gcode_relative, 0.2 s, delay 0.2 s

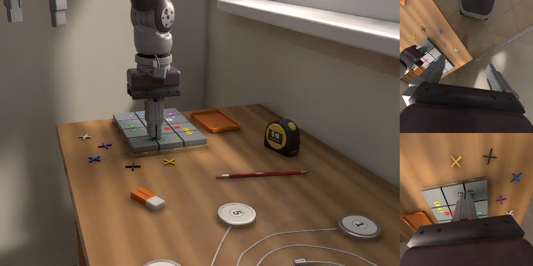R 479 -276 43, 0 0 -100, -71 70 0, 2. L 409 -66 254, 0 0 -100, 0 100 0, 94. Camera -225 -669 360, 86 36 -37, 39 -92 3

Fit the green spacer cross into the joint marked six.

T1 G91 G1 X-0.1 Y0.1 Z9.9 A0.0 B0.0 C0.0 S0.0
